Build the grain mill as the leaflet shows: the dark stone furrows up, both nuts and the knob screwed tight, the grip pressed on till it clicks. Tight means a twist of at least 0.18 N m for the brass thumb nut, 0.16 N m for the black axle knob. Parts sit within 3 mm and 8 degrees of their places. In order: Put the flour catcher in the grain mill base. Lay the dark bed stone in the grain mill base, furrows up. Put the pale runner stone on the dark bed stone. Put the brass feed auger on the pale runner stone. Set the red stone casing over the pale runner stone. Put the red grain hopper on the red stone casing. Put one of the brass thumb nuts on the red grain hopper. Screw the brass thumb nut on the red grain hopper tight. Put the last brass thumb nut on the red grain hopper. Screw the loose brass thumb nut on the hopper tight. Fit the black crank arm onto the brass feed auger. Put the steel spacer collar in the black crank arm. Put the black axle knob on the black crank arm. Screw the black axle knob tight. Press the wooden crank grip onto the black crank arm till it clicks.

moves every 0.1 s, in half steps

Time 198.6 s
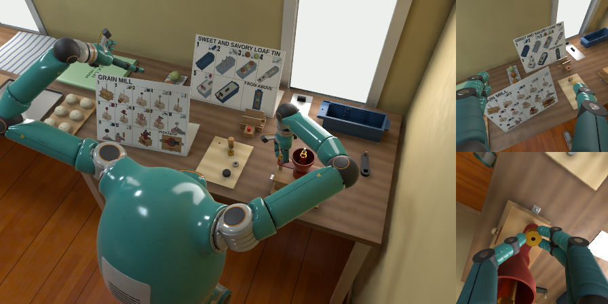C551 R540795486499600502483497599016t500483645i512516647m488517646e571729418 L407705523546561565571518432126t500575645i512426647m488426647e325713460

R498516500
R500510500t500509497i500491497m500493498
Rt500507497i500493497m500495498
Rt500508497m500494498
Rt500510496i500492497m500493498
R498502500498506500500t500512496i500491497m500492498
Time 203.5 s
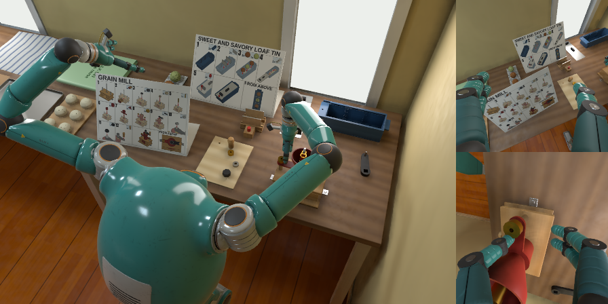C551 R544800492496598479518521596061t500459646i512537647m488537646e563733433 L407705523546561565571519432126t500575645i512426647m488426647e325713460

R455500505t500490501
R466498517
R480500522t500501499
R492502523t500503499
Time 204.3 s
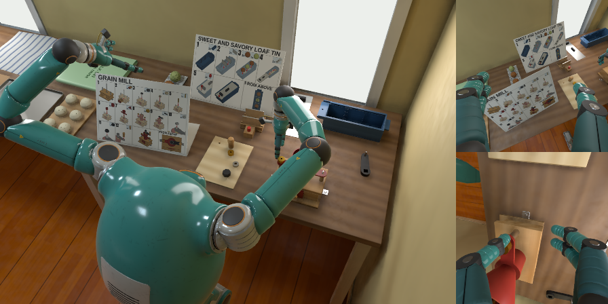C551 R538800501495598480519521596063t500457646i512537647m488537646e557734440 L406705523546561565571518432126t500575645i512426647m488426647e324713459

R543502494t500507500
R540504480
R523504472
R511502469t500496500
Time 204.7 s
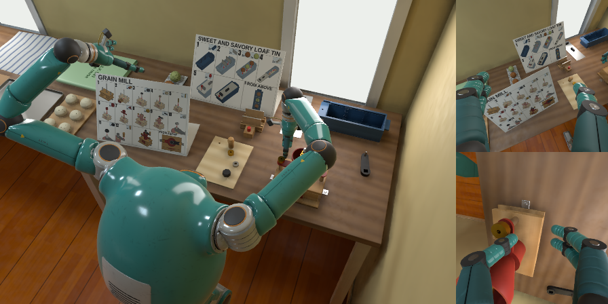C551 R545800498496598480519521596051t500470644i512537647m488537646e560734437 L407705523546561565571518432126t500575645i512426647m488426647e325713460

R497502470t500492501
R485502472t500489501
R470502479t500487502
R459502488t500485502
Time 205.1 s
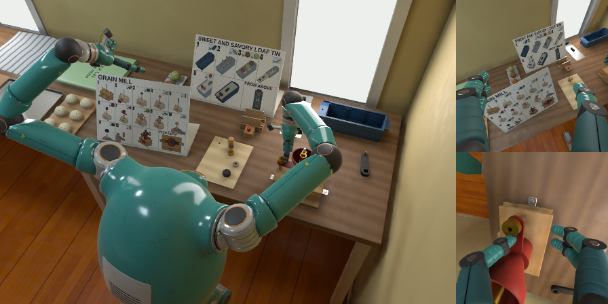C551 R545800493497598479519521596054t500467645i512537647m488537646e563733433 L407705523546561565571519432126t500575645i512426647m488426647e325713460

R452500501t500487501
R462498516
R479500524t500500499
R493500525t500505500
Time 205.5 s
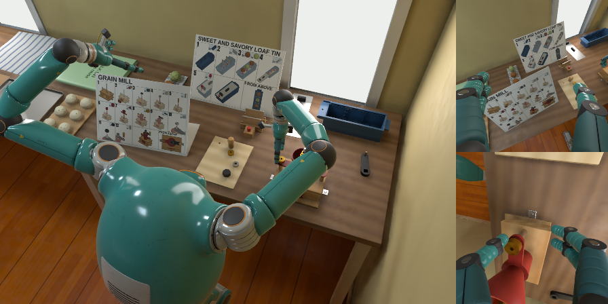C551 R537800496496598479519521596067t500454646i512537647m488537646e560734437 L406705523546561565571518432126t500575645i512426647m488426647e324713459

R505500525t500507500
R514500524t500508500
R526500517t500510500
R537502508t500509499
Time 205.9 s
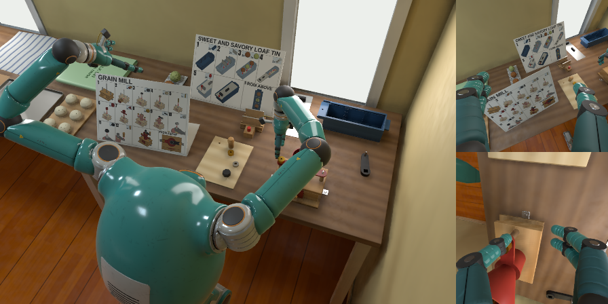C551 R539800501495598480519521596058t500462646i512537647m488537646e557735440 L406705523546561565571518432126t500575645i512426647m488426647e324713459

R543502494t500506499
R536504482
R521502476t500498500
R507500473t500496501e519488476
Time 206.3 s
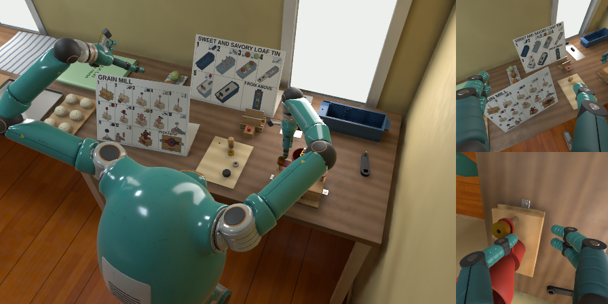C551 R546800498496598480519520596051t500469644i512537647m488537646e560735437 L407705523546561565571518432126t500575645i512426647m488426647e325713460

R495500471t500493501
R483502472t500490502
R470502479t500487502
R461500488t500485502
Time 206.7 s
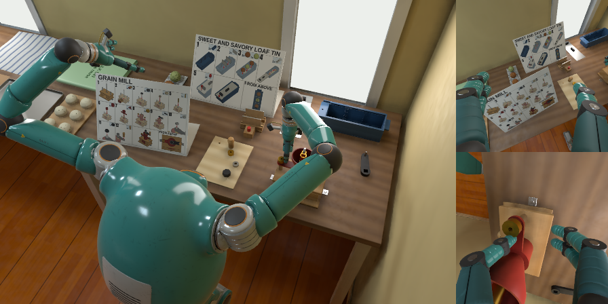C551 R544800492496598479518521596058t500462646i512537647m488537646e563733433 L408705523546561565571519432126t500575645i512426647m488426647e325713460

R451500503t500487501
R462498516
R479500524t500500499
R493502525t500504500
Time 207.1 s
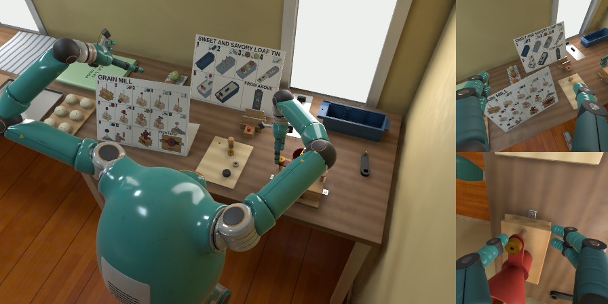C551 R537800496496598479519521596067t500454646i512537647m488537646e560733437 L406705523546561565571518432126t500575645i512426647m488426647e324713459

R503500524t500506500
R514500524t500507500
R526500519t500509500
R537502510t500509499
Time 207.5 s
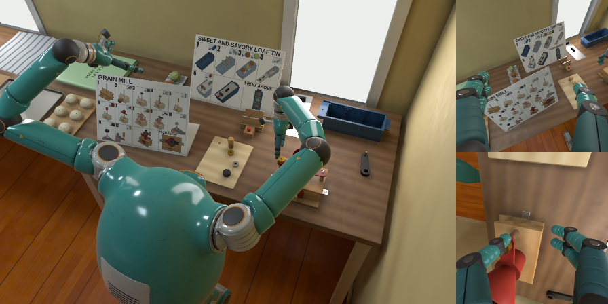C551 R538800501495598480520521596060t500460646i512537647m488537646e557735440 L406705523546561565571518432126t500575645i512426647m488426647e324713459

R543504494t500507499
R538506480
R523502474t500498500
R511500473t500495501
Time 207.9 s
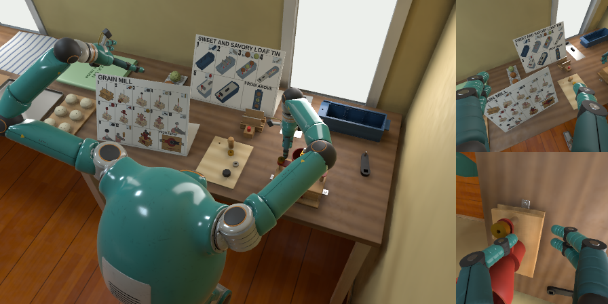C551 R545800498496598480519521596052t500469644i512537647m488537646e560735437 L407705523546561565571519432126t500575645i512426647m488426647e325713460

R502500480t500493501
Rt500490502
Rt500489502
Rt500489501
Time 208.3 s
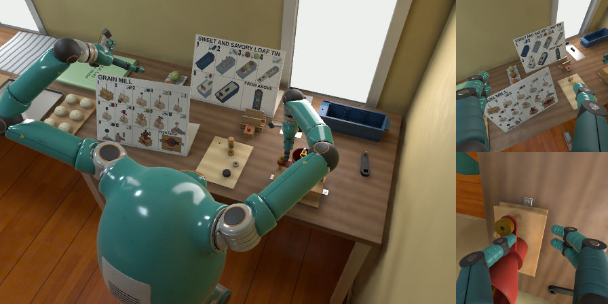C551 R546800496496598480519521596055t500465645i512537647m488537646e561734435 L407705523546561565571518432126t500575645i512426647m488426647e325713460

Rt500489501
Rt500490500
Rt500491500
hold
